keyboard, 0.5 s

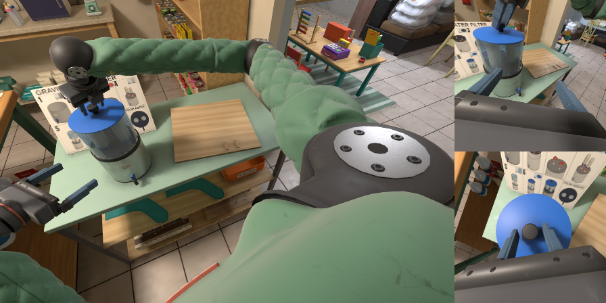R -436 396 506, -40 88 26, 56 0 83, 48. L -402 438 270, 34 29 89, 92 7 -38, 110. Base. Camera 732, 0 78 63, 100 0 0

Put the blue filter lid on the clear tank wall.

R> d46 r67 s31 z32
